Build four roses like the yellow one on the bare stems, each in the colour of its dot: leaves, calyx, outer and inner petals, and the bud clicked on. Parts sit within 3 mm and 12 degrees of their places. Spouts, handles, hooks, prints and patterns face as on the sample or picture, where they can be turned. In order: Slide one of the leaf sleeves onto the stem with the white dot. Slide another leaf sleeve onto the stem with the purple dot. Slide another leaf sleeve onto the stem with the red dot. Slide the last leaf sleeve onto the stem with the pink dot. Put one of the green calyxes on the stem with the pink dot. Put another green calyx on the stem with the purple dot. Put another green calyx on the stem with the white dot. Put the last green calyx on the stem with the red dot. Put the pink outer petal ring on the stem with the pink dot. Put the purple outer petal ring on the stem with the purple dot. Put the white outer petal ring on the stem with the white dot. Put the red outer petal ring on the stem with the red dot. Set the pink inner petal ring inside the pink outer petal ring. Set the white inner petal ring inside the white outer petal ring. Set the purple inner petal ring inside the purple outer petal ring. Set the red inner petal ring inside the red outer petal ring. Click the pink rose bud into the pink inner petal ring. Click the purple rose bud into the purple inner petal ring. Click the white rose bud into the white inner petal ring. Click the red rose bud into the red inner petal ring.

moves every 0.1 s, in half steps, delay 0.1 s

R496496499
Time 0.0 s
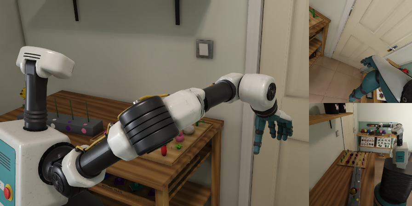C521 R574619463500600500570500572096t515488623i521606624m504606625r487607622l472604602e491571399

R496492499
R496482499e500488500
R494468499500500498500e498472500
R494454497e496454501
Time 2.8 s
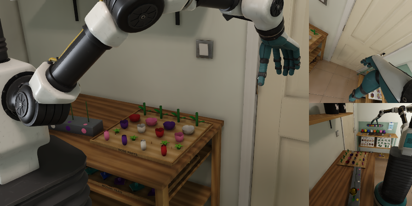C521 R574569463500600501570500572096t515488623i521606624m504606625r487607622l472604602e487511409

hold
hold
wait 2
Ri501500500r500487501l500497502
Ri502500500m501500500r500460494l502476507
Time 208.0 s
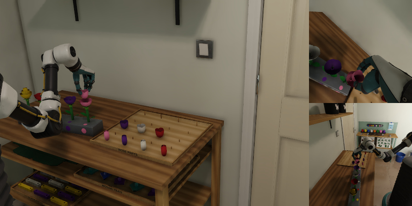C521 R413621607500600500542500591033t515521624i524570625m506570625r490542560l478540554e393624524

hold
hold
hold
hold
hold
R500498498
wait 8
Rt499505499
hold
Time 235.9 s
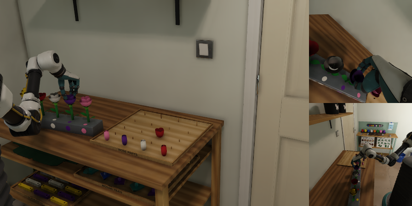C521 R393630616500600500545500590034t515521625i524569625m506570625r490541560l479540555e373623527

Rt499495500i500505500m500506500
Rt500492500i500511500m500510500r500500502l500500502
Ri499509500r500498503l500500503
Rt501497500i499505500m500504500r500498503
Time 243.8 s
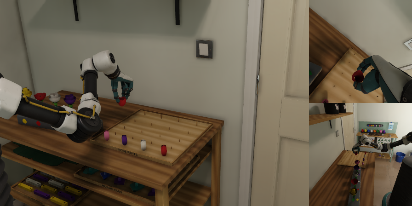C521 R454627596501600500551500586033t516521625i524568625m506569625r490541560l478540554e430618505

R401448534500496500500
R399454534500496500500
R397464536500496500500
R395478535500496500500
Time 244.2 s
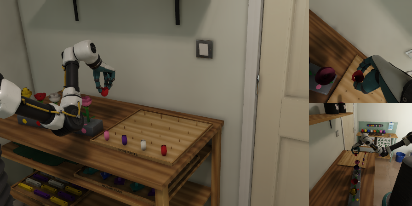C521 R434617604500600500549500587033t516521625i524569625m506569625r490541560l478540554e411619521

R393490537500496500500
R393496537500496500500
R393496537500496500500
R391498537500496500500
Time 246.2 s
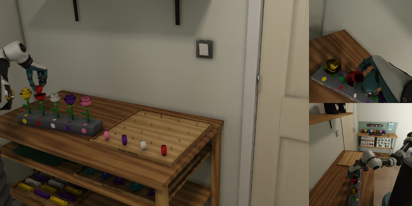C521 R351622634500600500541500591033t515521624i524569626m506569625r490541560l478540554e348600537

hold
hold
Rt501506499
hold
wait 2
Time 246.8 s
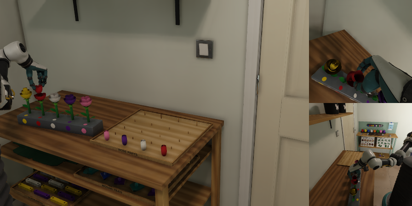C521 R351622634500600500541500591033t516521624i524569626m506569625r490541560l478540554e348601537

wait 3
R498498498
R500500498
R502504498
R501508496
R499510496
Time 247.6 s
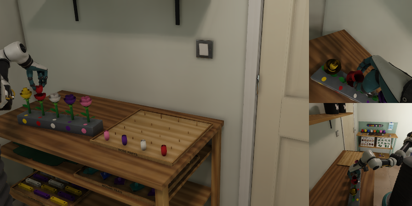C521 R352622634500600500541500591033t516521624i524569626m506569625r490541560l478540554e349601537

R498508498
R498508498
R498508498
R498510498
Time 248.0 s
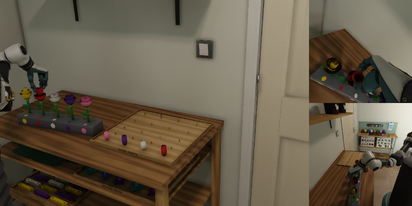C521 R352625634500600500541500591033t516521624i524569626m506569625r490541560l478540554e349602536

R498508498
R498508498
R498508498
R498510498
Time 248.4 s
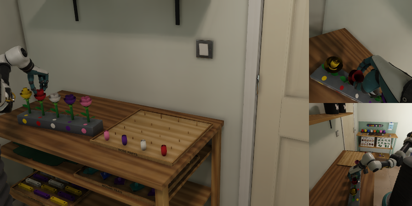C521 R352627634500600500541500591033t516521624i524569626m506569625r490541560l478540554e349603536

R499510496
R499506496
hold
hold
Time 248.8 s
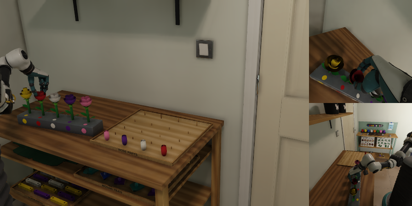C521 R352630634500600500541500591033t516521624i524569626m506569625r490541560l478540554e349604535

Rt500503500m500498500
R498498498t500501500i500499500m500499500
R498500498t500498500i500502500m500502500
Rt500497500i500504500m500504500
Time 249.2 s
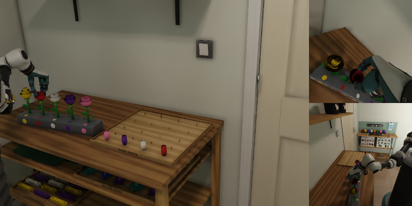C521 R352630634500600500541500591034t516520625i524569626m506570626r490541560l478540554e349604535

Rt500494500i500510500m500508500r500500501l500500501
Rt500491500i500512500m500511500r500500502l500500502
Rt500492500m500510500l501499503
Ri500503500r500500502l501499503
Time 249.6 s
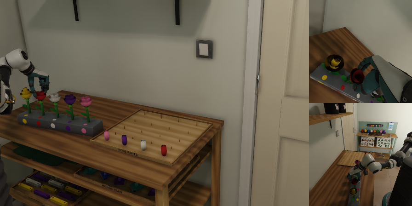C521 R352630634500600500541500591054t515512624i524581626m506581625r490541562l478540556e349604535

R498490498t500502500i500499500m500500499r500500502
R498480498m500497500r500500502l500500502
R498466498r500500502
R503454494r500500502
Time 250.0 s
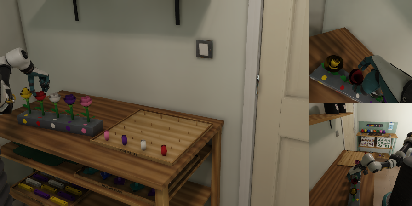C521 R352627634500600500541500591052t516513624i524580626m506580625r490541564l478539559e349603536

R513452492500498500500
R531464485500492500500
R548480480500486500500
R559496473500482500500
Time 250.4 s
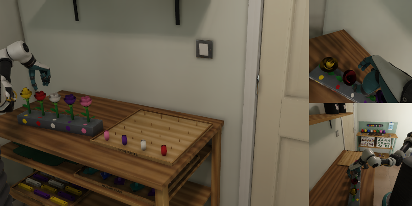C521 R356621633500600500538500593051t516514624i524580626m506579625r490541565l478539559e350603536

R559500475500482500500
R544502479500486500500
R524498488500492500500
R509498493
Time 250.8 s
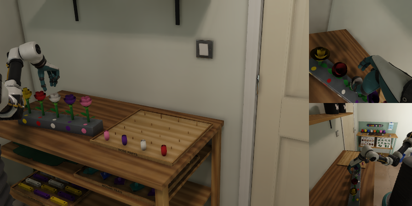C521 R367621629500600501528499596051t516514624i524580626m506579625r490541565l478539559e357610535

hold
hold
B500502498
B500510486
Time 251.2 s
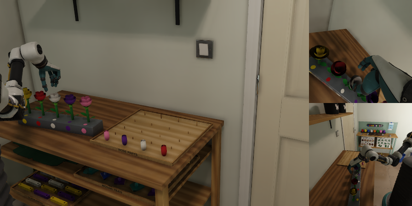C521 R368621628500600500527500596051t516514624i524580626m506579625r490541565l478539559e359611535

B499522468
B499534452
B500540444
B500540445
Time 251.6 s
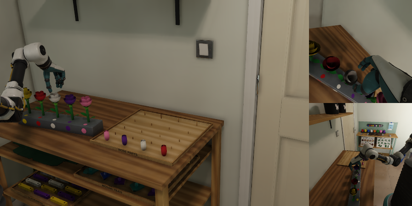C521 R375621623500600500537500593051t516514624i524580626m506579625r490541565l478539559e356611531

B500533454
B499520471
hold
hold
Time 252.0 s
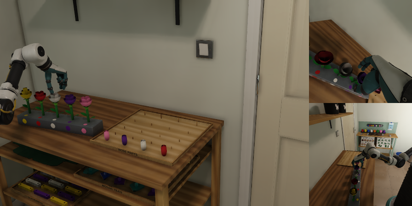C521 R380621616501600500547500588051t515514624i524580626m506579625r490541565l478539559e352611527

hold
hold
hold
hold
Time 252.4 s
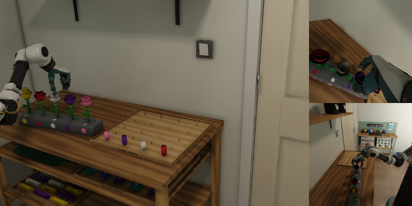C521 R382621616500600500547500588051t516514624i524580626m506579625r490541565l478539559e353611526

hold
hold
hold
R510496489500498500500
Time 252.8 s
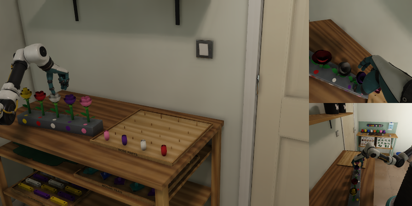C521 R381621616500600500547500588051t515514624i524580626m506579625r490541565l478539559e352611526

R521496481500496500500
R542496466500492500500
R562496455500488500500
R580496444500482500500
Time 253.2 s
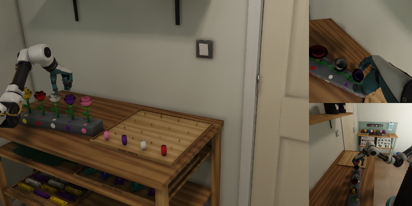C521 R390621611500600500543500590051t516514624i524580626m506579625r490541565l478539559e359615524

R589498440500476500500
R592496436500474500500
R592496436500472500500
R587496437500472500500
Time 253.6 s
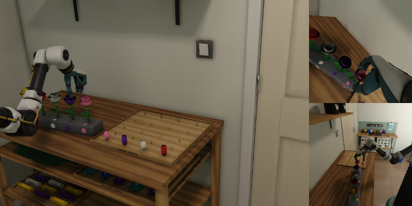C521 R406621600500600500529500596051t516514624i524580626m506579625r490541565l478539559e373619518

R583502441500472500500
R571520449500474500500
R560542455500474500500
R553566462500474500500
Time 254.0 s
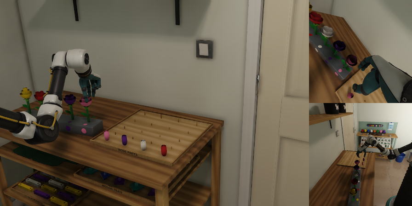C521 R423625589500600500510500600051t515514624i524580626m506579625r490541565l478539559e394621506

R551580464500476500500
R548584467500478500500
R541578470500482500500
R530568477500486500500
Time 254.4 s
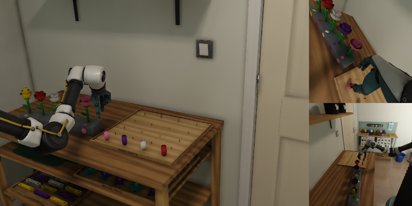C521 R435643582500600500491500600051t515514624i524580626m506579625r490541565l478539559e407622490

R517556485502492500500
R508540491502496500500
R501524496
R498508498
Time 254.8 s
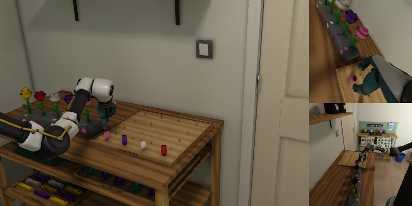C521 R437652580500600501487499599051t515514624i524580626m506579625r490541565l478539559e408624487

hold
hold
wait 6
R498508498t499505500i500495500m500495500
R498518498
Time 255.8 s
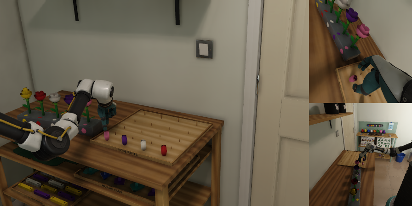C521 R437653580500600501487499599051t515514624i524580626m506579625r490541565l478539559e408624486

R498526498i500495500m500495500
R498522498t500504500i500494500m500495500
R498516498t500504500m500496500
R496510497t500504500
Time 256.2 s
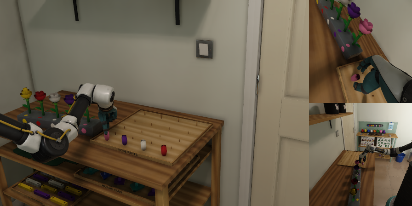C521 R437658579500600501487499599038t515519625i524572626m506572625r490541565l478539559e407625486

Rt500503499i500497499m500498499l501500500
Rt501505499i500497499m500497499r500500498l501500498
Rt500501500i500501500m501500500r500499501l501500500
Ri500502501m500501501
hold
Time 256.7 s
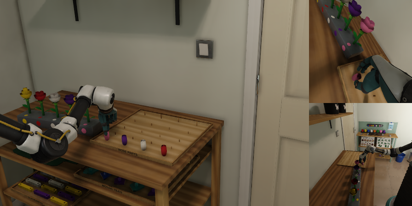C521 R437659579500600501487499599032t515523624i524571626m507570625r490540566l479539559e406626486

Rt500504500i500495500m500495500l500500501
Rt500505500i500493500
Rt500505500i500493500m500495500
Rt500504500i500494500m500495500
Rt500504500i500493499m500495500
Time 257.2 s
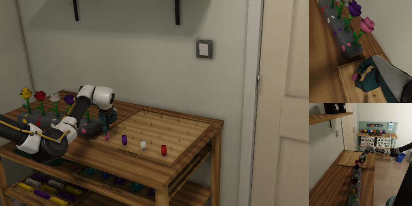C521 R437659579500600501487499599022t515528624i524565626m507565625r490540566l479539560e406626486

Rt500504500i500493500m500495500
Rt500504500i500494500m500495500
Rt500501500i500498500m500499500
Rt500505499i499499499m500498499r500501499l500500499
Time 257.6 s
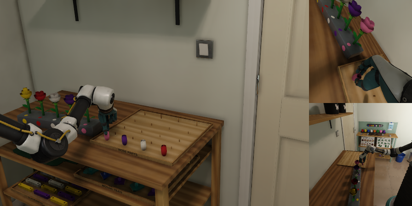C521 R437659579500600501487499599014t515530625i524557626m507560626r490540566l479539560e406626486

Rt501509497i499498498m500498498r500500497l501500497
R498490498
R498476498t501509498i499495499m499495499r500500497
R496454501t500507499m499495499r500500497l501500497
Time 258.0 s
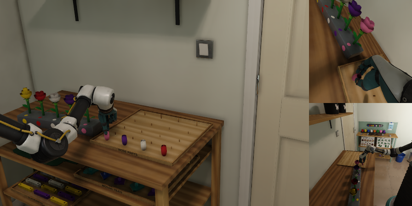C521 R437659579500600501487499599013t515532624i524558625m507561625r490540564l479539557e406626486

R493434503500504500500r500500497
R486424512500512500500t500508498r500500497
R476424524500524500500r500500497l500501498
R466432535500532500500
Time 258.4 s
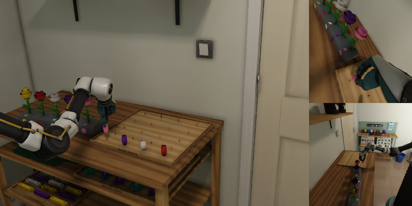C521 R436648581500600501491499600012t515531625i524557626m506559626r490540561l479539555e408623488

R464440537500536500500
R466448535498538500500r500501499l500501499
R468452533498538500500
R471454530500538500500
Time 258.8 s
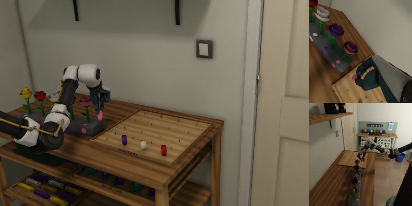C521 R430636588500600501515499599012t515531625i524557626m506559626r490540559l479540553e399624498

R471454530500538498500r500501499
R471454530500536498500
R468454531500536498500
R467452531500538500500r499501499
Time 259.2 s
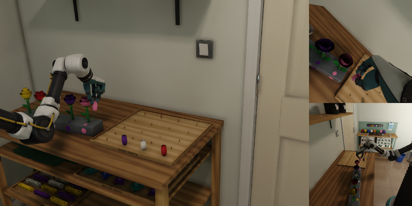C521 R425628594500600501540500592012t515531625i524557626m506559626r490541558l479541552e388621510

R466450533500538500500
R466448535500536500500
R466450535498530498500
R469462529498522498500
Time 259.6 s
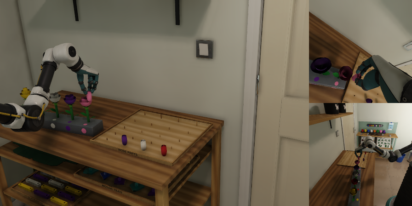C521 R418619601500600501563500578012t515531625i524557626m506559626r490542557l478541552e377614521

R474480524500514500500
R484500514500508500500
R491510507
R496510501
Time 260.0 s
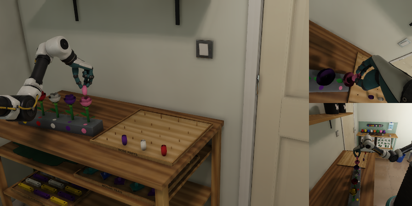C521 R413614607500600500571500570012t515531625i524557626m506559626r490542557l478541552e371608526

hold
hold
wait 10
R498498500
R498502502
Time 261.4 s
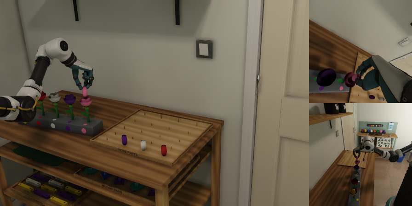C521 R413616607500600500572500570012t515531625i524557626m506559626r490542557l478541552e371609526

R498504502
R496506499
R496508499
R498508498
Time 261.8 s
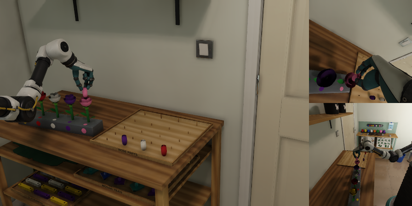C521 R413618608500600500572500570012t515531625i524557626m506559626r490542557l478541552e371609526

R498508498
R498508498
R496510497t499508498i499495498
R496510497
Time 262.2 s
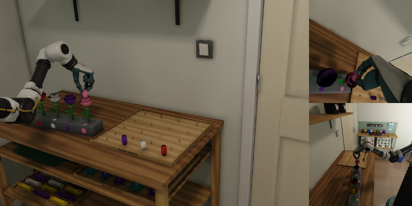C521 R413620608500600500572500570012t515531625i524557626m506559626r490542557l478541552e370610525

R496508497
R498506500
R498508500
R498508498
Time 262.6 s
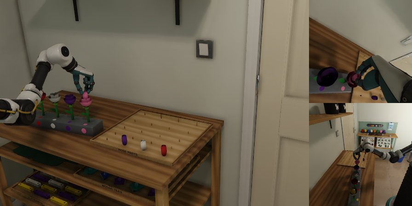C521 R413622608500600500572500570012t514531625i524557625m506560626r490542557l478541552e370611524

R496510497
R496508497
R496506497
R498500498
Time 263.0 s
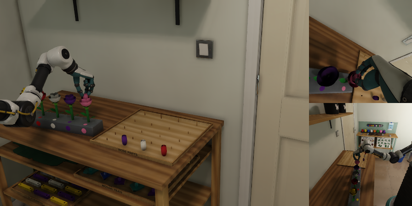C521 R413625608500600500572500570012t514531625i524557625m506560626r490542557l478541552e370613524

hold
hold
R498504500t502513496i499495498m500494497
R498512500t502516495i499493498m500493497r500501499l500501499
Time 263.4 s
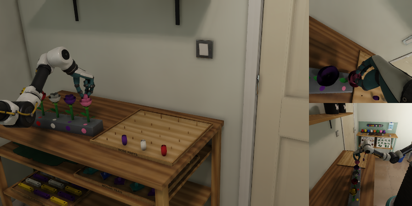C521 R413625608500600500572500570012t514531625i524557625m506559626r490542557l478541552e370613523

R498518498
R498522498500500500500
R498520498
hold
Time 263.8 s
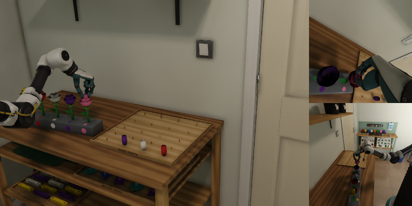C521 R413626608501600501572498570011t514532624i524556625m506559625r490543557l478542551e370613523

hold
R498512498
R498504498
R498498500
R498492500
